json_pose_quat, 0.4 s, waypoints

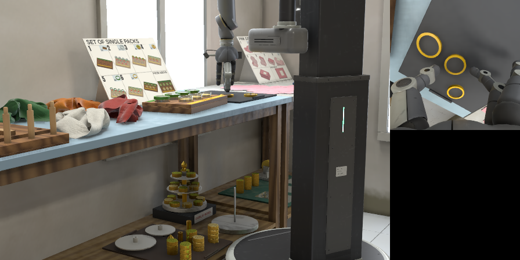R 553 15 52, -4 2 -100, 89 -45 -5, 70, tips 0 -48 174, 30 124 157, 0 46 176, -30 124 157. Base. Camera -1517 1248 277, 87 -45 -17, -46 -89 -1
{"arm": {"position": [0.553, 0.015, 0.052], "rotation": [0.021, -0.852, -0.523, 0.012], "gripper": 0.070, "thumb": [0.000, -0.048, 0.174], "index": [0.030, 0.124, 0.157], "middle": [0.000, 0.046, 0.176], "ring": [-0.030, 0.124, 0.157]}, "base": [0.000, 0.000, 0.000]}

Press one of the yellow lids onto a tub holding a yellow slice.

{"arm": {"position": [0.553, 0.015, 0.049], "rotation": [0.020, -0.851, -0.524, 0.011], "gripper": 0.068, "thumb": [0.000, -0.045, 0.171], "middle": [0.000, 0.043, 0.173]}}
